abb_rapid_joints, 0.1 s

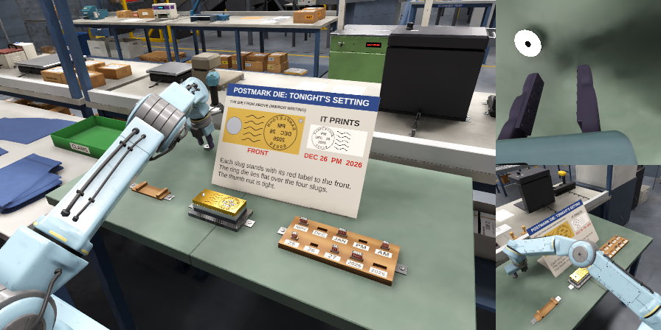R joints 2 65 43 49 -71 78 -160, 778 149 50, 24 -4 -97, -14 -99 0, 38. Torso joints 507. Base. Camera -10 -473 542, 74 45 -51, 49 -87 -6
MoveAbsJ [1.7,65.2,42.8,49.4,-71.2,77.5,-160.4], vmax, fine, tool0;
g_MoveTo 37.8;
Set_torso [506.5];
Set_base [0.0,0.0,0.0];

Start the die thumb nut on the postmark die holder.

MoveAbsJ [-1.7,67.5,41.5,44.0,-72.8,74.9,-159.0], vmax, fine, tool0;
Set_base [0.0,-0.1,0.0];
